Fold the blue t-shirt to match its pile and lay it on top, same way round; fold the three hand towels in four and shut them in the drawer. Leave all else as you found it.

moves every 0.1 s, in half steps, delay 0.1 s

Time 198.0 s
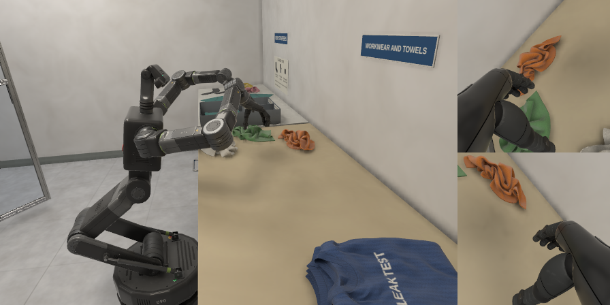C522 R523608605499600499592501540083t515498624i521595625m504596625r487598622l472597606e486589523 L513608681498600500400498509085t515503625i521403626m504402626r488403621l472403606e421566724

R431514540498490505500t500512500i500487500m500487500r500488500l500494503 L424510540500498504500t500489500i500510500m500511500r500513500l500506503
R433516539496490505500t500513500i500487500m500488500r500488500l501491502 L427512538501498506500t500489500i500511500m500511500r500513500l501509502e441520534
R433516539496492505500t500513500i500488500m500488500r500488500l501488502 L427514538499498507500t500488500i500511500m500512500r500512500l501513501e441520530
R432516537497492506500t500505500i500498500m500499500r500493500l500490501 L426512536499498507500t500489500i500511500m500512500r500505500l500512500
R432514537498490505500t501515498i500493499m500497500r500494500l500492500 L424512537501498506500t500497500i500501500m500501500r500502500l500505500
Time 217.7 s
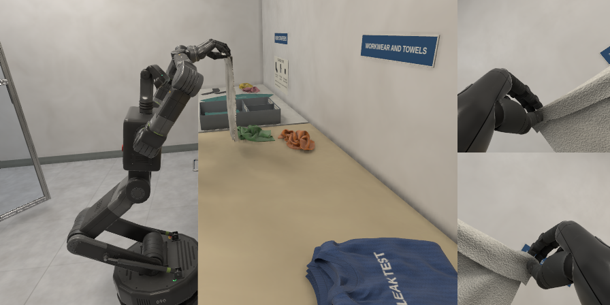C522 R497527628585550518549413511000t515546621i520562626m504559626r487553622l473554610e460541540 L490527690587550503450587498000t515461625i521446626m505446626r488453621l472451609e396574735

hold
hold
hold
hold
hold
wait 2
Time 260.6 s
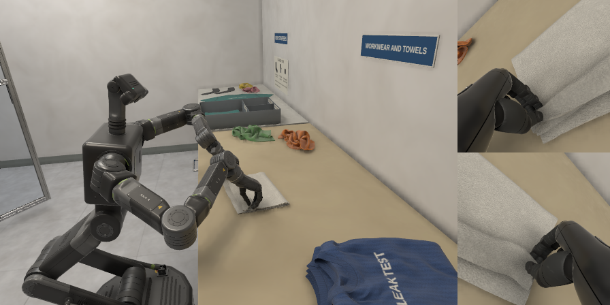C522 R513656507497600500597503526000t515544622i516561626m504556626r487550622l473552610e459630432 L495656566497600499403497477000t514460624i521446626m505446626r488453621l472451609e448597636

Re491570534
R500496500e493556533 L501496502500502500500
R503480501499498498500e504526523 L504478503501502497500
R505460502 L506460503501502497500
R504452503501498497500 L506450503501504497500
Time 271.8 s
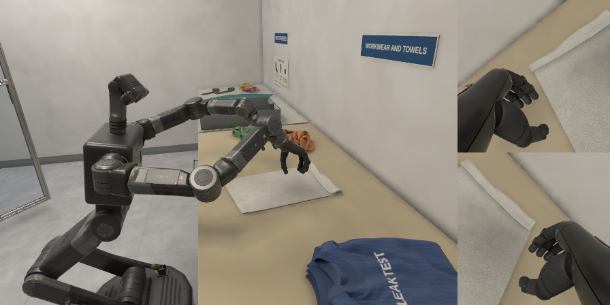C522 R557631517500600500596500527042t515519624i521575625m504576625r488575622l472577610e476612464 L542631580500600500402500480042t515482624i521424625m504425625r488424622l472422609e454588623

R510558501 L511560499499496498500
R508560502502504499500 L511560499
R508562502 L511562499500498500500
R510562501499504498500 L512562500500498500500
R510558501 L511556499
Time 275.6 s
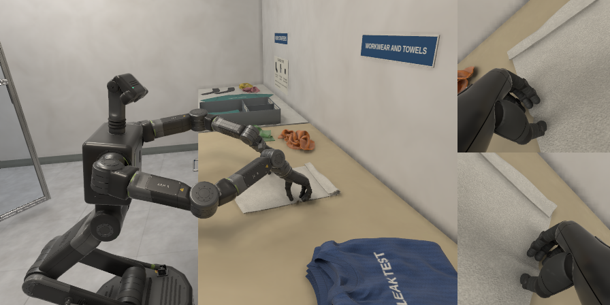C522 R561658518502600501597498523026t515524624i521564626m504566625r488561622l472567610e473625465 L546658579502600501403502477025t514475625i521435625m504435625r488439622l472433609e457601620

Rt500505500i500494500m500496501r500494499l500494500 Lt501494500i500506500m500504500r500506499l500506500
Rt500506500i500494500m500495500r500494499l500494500 Lt500494500i500506500m500504501r500506499l500506500
Rt500506500i500494500m500494500r500494500l501494500 Lt500493499i500506499m500504500r500506500l500506500
Rt500506500i500493500m500495500l501494500 Lt500493499i500507499m500505500l500506500
Rt500506500i500493500m500495500r500495500l500494500 Lt501493500i500506500m500505500r500505500l501506500
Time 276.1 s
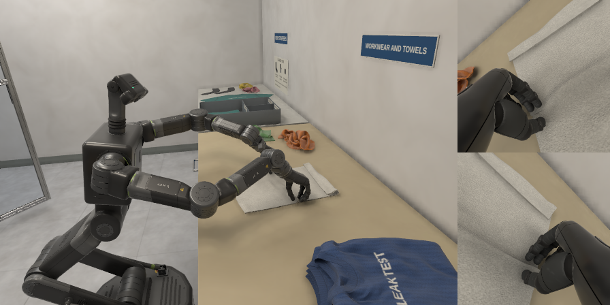C522 R561658518502600501597497523012t515531625i521556626m504559626r488552622l472558610e474625465 L546658579502600501403503477012t514469625i521441626m504441625r488448622l472442610e457601620

Rt500507500i500492499m500494500r500496500l500494499 Lt501494500i500506500m500505500r500504500l501506500
Rt500508500i500492498m500494500l500494499 Lt501498499i500507499m500505500l500506500
Rt500504499m500494499 Li500509498m500506500
Rm500493499 Lm500505500
Rt501513496i499495498m500497498 Li500507498m500506500
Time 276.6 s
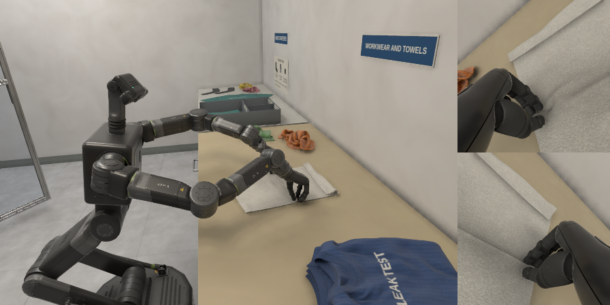C522 R561658518502600501597497523003t515533626i522550625m504552626r488547622l472549609e474625465 L546658579503600501403503477005t514468625i521447626m504448626r488453622l472451610e457601620

Rt503527491i498489496m501495497 Lt501490498m500502499
Rt505539483i498483492m501492495 Lt503476492i499512495m500505496
Rt505542480i498481490m501490494 Lt505465485i498518492m500508495
Lt505465483i497518491m501510494
hold
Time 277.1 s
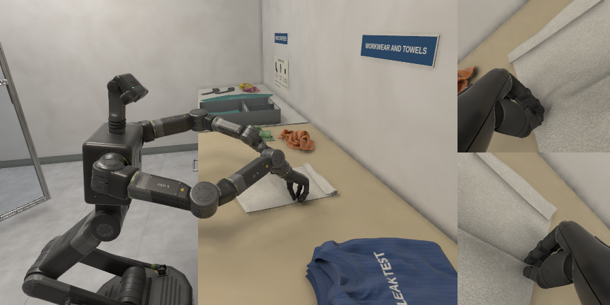C522 R561658518502600501597497523000t514536625i520550626m504552626r488547622l472549609e474625465 L546658579503600501403503477000t515458622i521454624m503449626r488453622l472451610e457601620

Lt505472485i498517491m501511494
hold
hold
Lt506472486
hold
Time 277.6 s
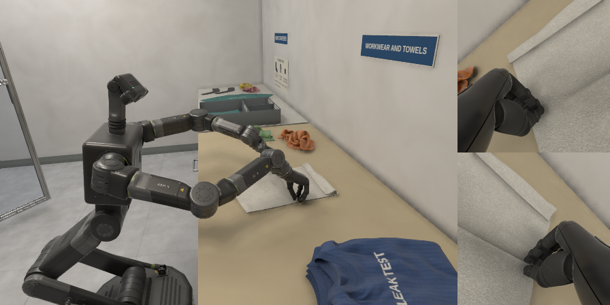C522 R561658518502600501597497523000t515537625i521551626m503553626r488547622l472549609e473625465 L546658579503600501403503477000t513456622i521453624m501450625r488453622l472451610e457601620

R499502498 L497500504
R496488497499500498500 L496486505499500498500t507472485m503511495
R495472498500502496500 L495470503501500497500
R495456498501502493500 L494456501502500495500m504512494
R491450500502500495500 L492452498502500495500
R490452499502500495500 L493454499501500493500
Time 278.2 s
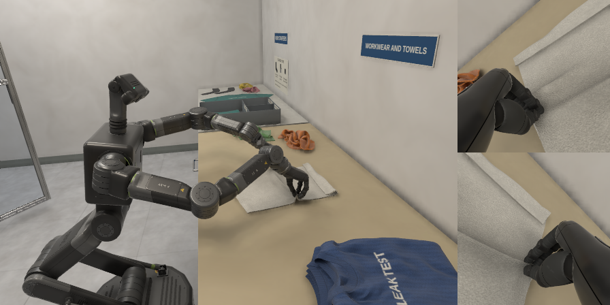C522 R560651517506600501597494523000t515537625i521551626m503553626r488547622l472549609e474623463 L546651579506600501403506477000t513454622i521453625m503450626r488453622l472451610e456598623

R492456498502500495500 L493456499502500495500i497519490
R495456498502500495500 L493456499502500495500
R493458499502500495500 L495458498502502495500e496476502
R494472501 L496474500m501512493
L497488499
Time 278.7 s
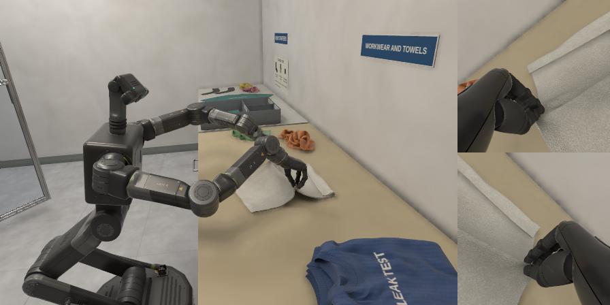C522 R559642517510599502597489523000t515538625i521551626m503553626r488547622l472549609e474621461 L545642579510599502403511478000t513454622i522453625m503450626r488453622l472451610e455593624

hold
Lt507473486
R497498499 Li497517491
hold
Lt507473485
R497498499
hold
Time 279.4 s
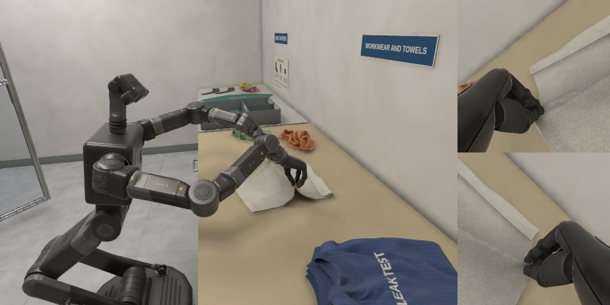C522 R559642517510599502597490523000t515538625i521551626m503553626r488547622l472549609e474621461 L545642579510599502403510478000t512454622i521454624m501450626r488453622l472451610e455593624

hold
R489478497502500495500 L493480499502502495500
R482460496501500490500e497490479 L487460498501502490500
R478446494502500487500 L483446498502504487500
R477446496503500489500 L483446498502504487500
R480448497503500489500 L485450497501506490500m504513494
R482452496503500489500i498478489 L486450499501506490500
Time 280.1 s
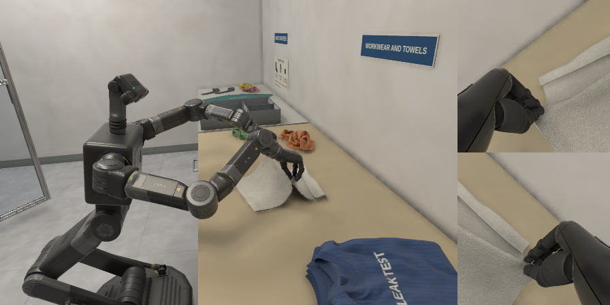C522 R555631516518598504596481522000t515538625i521552626m503553626r488547622l472549609e473619455 L542632579519598504404519481000t512454622i521454624m501450626r488453622l472451610e452588628

R481450494503500489500 L485450497501506490500
R479450495501500490500 L485450497502504487500
R477448496501500490500 L485448497502504487500e489478508
R477450496503500489500 L483450498501504490500e489480508
R480448497503500489500 L485448497501506490500e489482508
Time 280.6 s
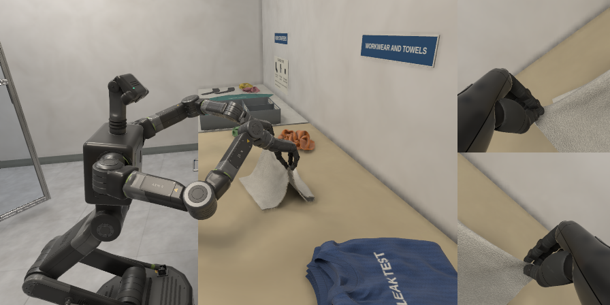C522 R551619515527596506593472522000t515538625i521552626m503553626r488547622l472549609e472616451 L539619578529596504405529486000t512454622i521454624m501451627r488453622l472451610e448583632

R479448495503500489500 L486450499501506490500e486484512
R477448496501502490500 L483448498502504487500e487482509
R475452496501502490500 L481452499501502490500e489486508
R474448498501502490500 L480448497501502490500e489482508
R473452497501502490500 L479452500500504491500e487486509
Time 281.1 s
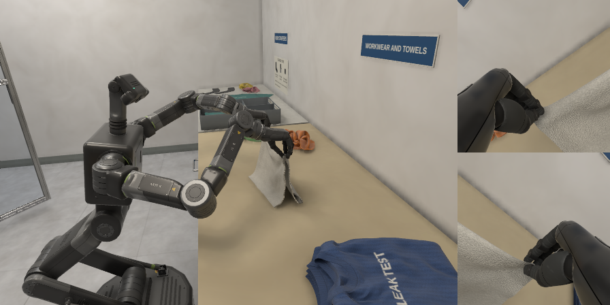C522 R546607514537593508591462520000t515538625i521552626m503553626r488547622l472549609e471613448 L536607577537593504408537489000t512454622i521454624m501451627r488453622l472451610e444579635

R476450497501504490500 L480450497501504490500e488484507
R475448496501504490500 L481450499501504490500e488484507
R474448498501502490500 L480448497501502490500e486484508
R473448497501502490500 L479448500500502491500e488486507
R474452498502502492500 L480452497501502490500e488488507
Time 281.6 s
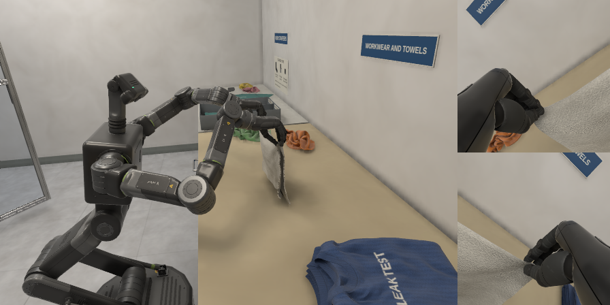C522 R540594514545589508587454517000t515538625i521552626m503553626r488547622l472549609e471609447 L531594577545589504411545492000t512454622i521454624m501450627r488453622l472451610e441575637

R476450497502502492500 L483452498501502490500e486486508
R483472498502502495500 L486470499501502493500
hold
R497498499
hold
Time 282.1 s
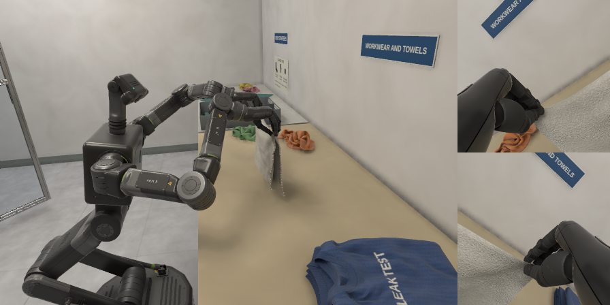C522 R537587513549587509585450515000t515538625i521552626m503553626r488547622l472549609e471606446 L529587577550586504414551494000t512454622i521454624m501450627r488453622l472451610e439573638

hold
hold
hold
hold
hold
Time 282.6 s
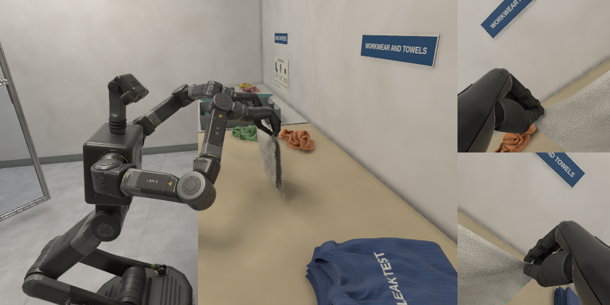C522 R537587513549587509585450515000t515538625i521552626m503553626r488547622l472549609e471606446 L529587577550586504414550494000t512454622i521454624m501450627r488453622l472451610e439573638

hold
hold
hold
hold
hold
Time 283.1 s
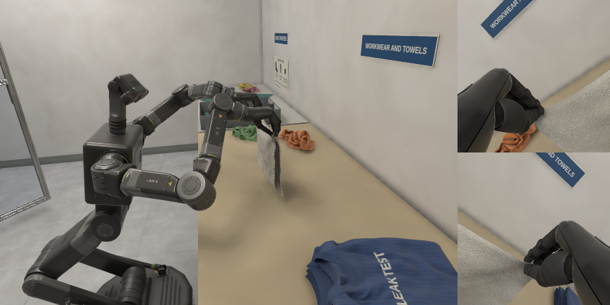C522 R537587513549587509585450515000t515538625i521552626m503553626r488547622l472549609e471606446 L529587577550586504414550494000t512454622i521454624m501450627r488453622l472451610e439573638

hold
hold
B500500495
B501501484
B502503469
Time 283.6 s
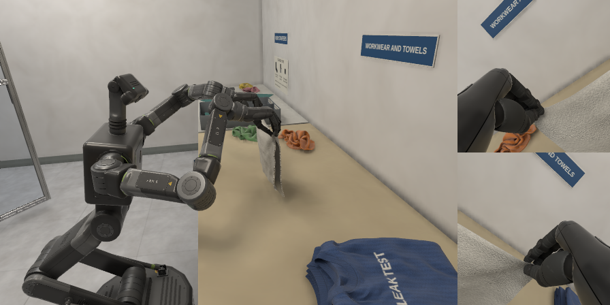C522 R537587512549587508585450514000t515538625i521552626m503553626r488547622l472549609e470606445 L529587575550586503414550495000t512454622i521454624m501450627r488453622l472451610e441573637

B503504455
B504505444
B504506434
B505506426
B505506421
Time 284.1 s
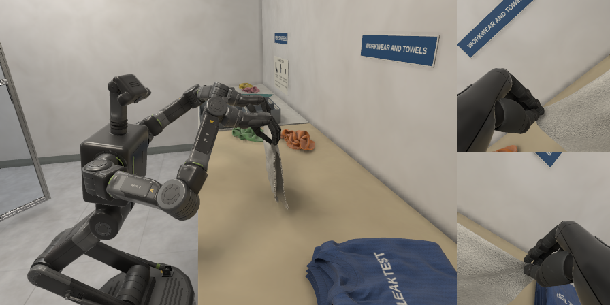C522 R532587484550587499587450498000t515538625i521552626m503553626r488547622l472549609e452606430 L537587548550586494414550511000t512454622i521454624m501451627r488453622l472451610e463573624

B505507421
B505507421
B505506425
B505506432
B504505441
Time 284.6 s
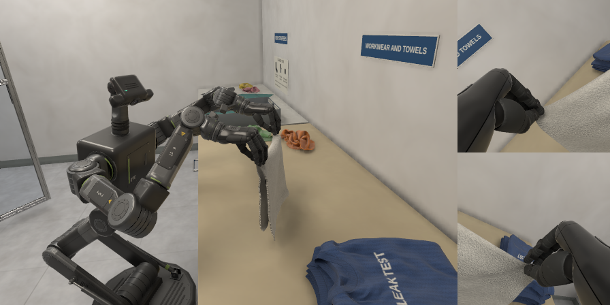C522 R516587446548587486583450475000t514539625i521552626m503553626r488547622l472549609e425606415 L538587506546586480420550534000t512454622i521454624m502451627r488453622l472451610e487573599

B503504453
B502503465
B501502479
hold
hold
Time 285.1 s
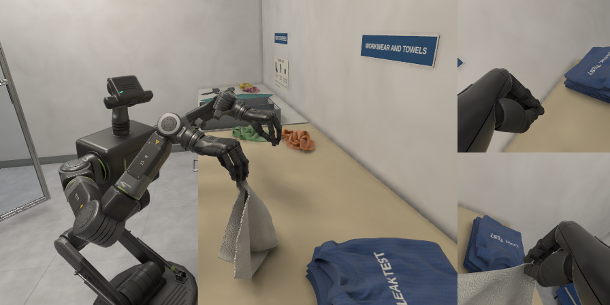C522 R504587429546587479579450464000t514539625i521552626m503553626r488547622l472549609e412606412 L534587486543586475426550544000t512452621i521454624m502452626r488453622l472451610e494573588

Lt504494498i499503498m502502497r500496500l501496500
hold
Lt506483491i499510495m503505495
Lt505481489i499513494m502507495
Lt503490494i498507497m501505497
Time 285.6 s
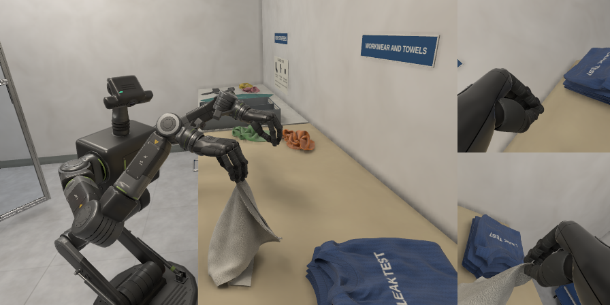C522 R505587430546587479579450464000t514539625i521552626m503553626r488547622l472549609e413606412 L534587486543586474426550544000t514450621i524454624m504449626r488449622l473447610e494573588

Lt501499499i499501500m500503499
Lt502507502i503497502m500502500
Lt501507501i502497501m500501500
Lt500506501i501497501
Lt500505501
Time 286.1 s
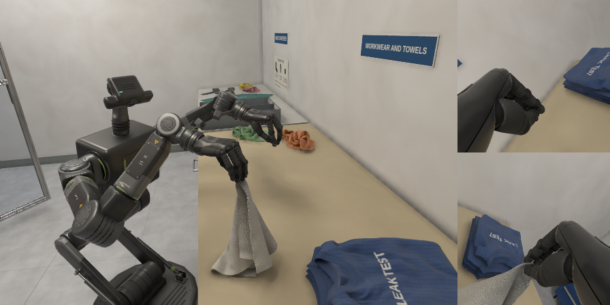C522 R505587430546587479579450464000t514539625i521552626m503553626r488547622l472549609e413606412 L534587486543586475426550544000t513454620i522454624m503450626r488449622l473447610e494573588

Lt500505501
R500498500 L502498499i501496501
R507500496499506498500 L517500489499506498500t499505501
R514502492498512496500 L534504475498512496500t499505501i502496501
R519504489497514495500 L545506466496516497500
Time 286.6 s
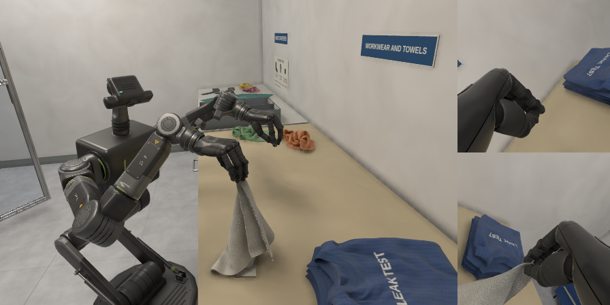C522 R506587429546586478577449462000t514539625i521552626m503553626r488547622l472549609e414606413 L536587485543586473427551546000t512455620i522454624m503450626r488449622l473447610e495574587

R519504489495516496500 L547504465495518496500
R518504488495516496500 L545502466495518496500i502494502
R518502490495516496500 L544502467495516496500e507514476
R519504489498514496500 L545502466495516496500e505512472
R519504489498514496500 L545504466495516496500i500498501
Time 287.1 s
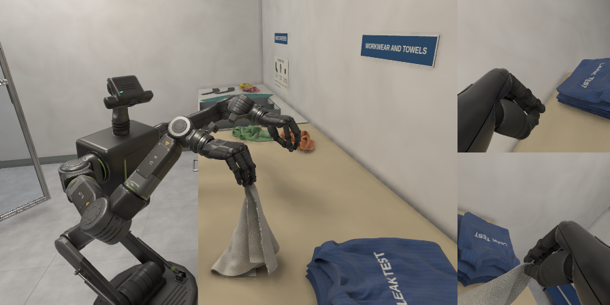C522 R511589425545584469570445454000t514539625i521552626m503553626r488547622l472549609e418606415 L549589475541584465436554554000t512458620i524451625m503449626r488449622l473447610e497579581

R520506487497516495500 L545506466495516496500t500490496i499505498m500503498
R520504487495516496500 L544504464495516496500t502478489i497513494m500507496
R519504489495516496500 L544504464495516496500t503474485i497515492m501509495
R519504489497516495500 L544504464495516496500t501484492i497506497m501507497
R519504489497516495500 L545504466495516496500t499498499i500500501m502504498
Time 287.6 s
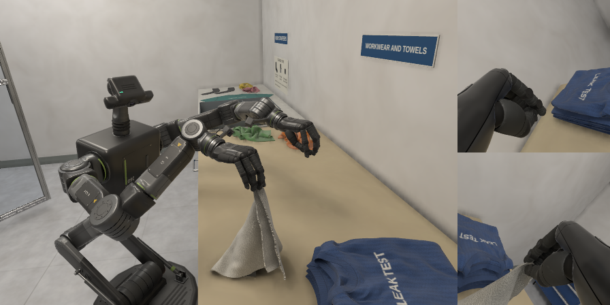C522 R517590422543581461561442447000t514539625i521552626m503553626r488547622l472549609e422606419 L561590466538582456446558561000t512447615i520457622m502450625r488449622l473447610e498584571

R520504487498514496500 L545502466495516496500t499507503i503497502m502502499
R520504487495514496500 L548500467495516496500t497513505i501494503m501501500
R516504491495514496500 L541504471497516495500m501501500
R501510506498510496500 L518514490498510496500t496511504
R485514522 L491518516
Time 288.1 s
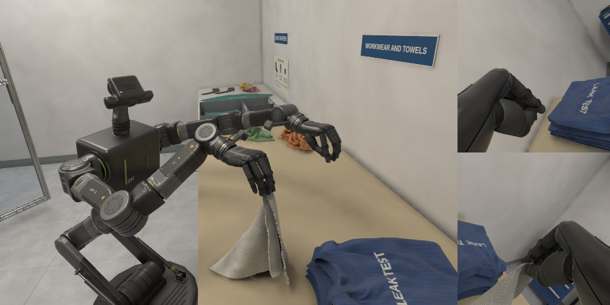C522 R522592419540579454552439441000t513539625i521552626m503554626r488547622l472549609e426606423 L572592457533579449457561566000t513449617i523453625m503450626r488449622l473447610e496590554

R475518530e494512494 L478518535t496510503i501497501e518506566
R474518532 L475520537
R475520530 L474520532i502496501
R478522530 L474520528
R477522529 L475522530
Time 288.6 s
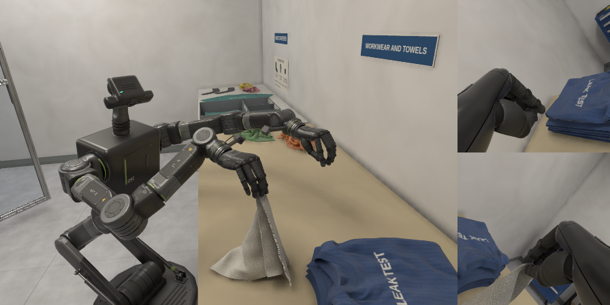C522 R516598426541579453551438441000t513539625i521552626m503554626r488547622l472549609e425610422 L568598464534579448457562566000t513450617i523453624m503450626r488449622l473447610e500591571

R477520529 L473520531i502495502
R475518530 L474520532
R476520531 L473520531i503494502
R475522530 L475520530
R477520529 L475522530
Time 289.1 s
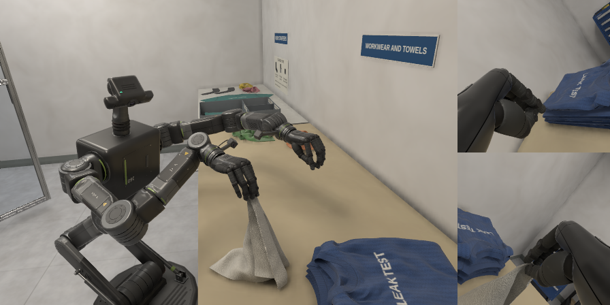C522 R511603433541579453551438441000t513539625i521552626m503554626r488547622l472549609e425615422 L562603472534579448457562566000t514451617i525451625m503451626r488449622l473447610e501593583

R477526529501500502500e499512503 L475526530e498508538
R476532531e499514503 L473532531503500501500t495507502m500499500
R475532530502500504500 L473532531i499501500
R475534530 L475534530504500503500i498502500m500499500
R475534530504500503500 L475534530i497502499
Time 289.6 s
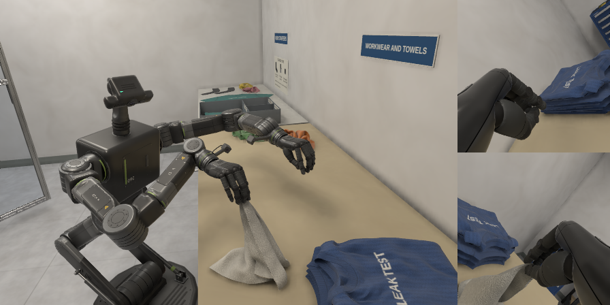C522 R505611441540580454552439440000t513539625i521552626m503554626r488547622l472549609e424619423 L556611479533579449457561567000t514454617i526448626m504452625r488449622l473447610e500597593

R476534531 L475534530504502503500
R476534531504500503500 L473534531m500499500
R475534530e502516508 L474532528504500503500
R476532531e501490497 L474532528t498501501
R478528530501500502500e500420479 L476530527503500501500t498509502i501495502m500499500
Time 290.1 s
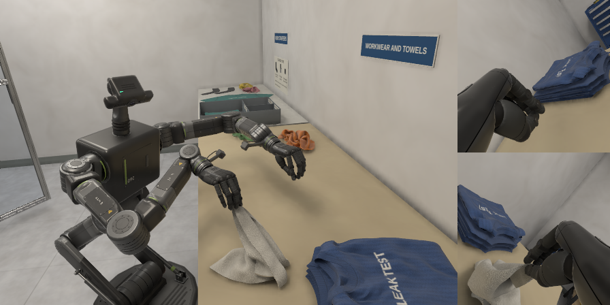C522 R499621449539581456553441439000t513539625i521552626m503553626r488547622l472549609e425622424 L550620487532581451456558568000t511458619i523453624m504450625r488449622l473447610e498602602

R476530527504500503500e500394479 L475534530503500501500t498508502
R474532523e501406490 L474532528504500503500
R474536528505500504500e507434505 L474534528t501503501i499498500
R475532530e511442512 L477532529t502502501
R475532530504500503500e512450518 L475534530503502501500t503501502i499499500
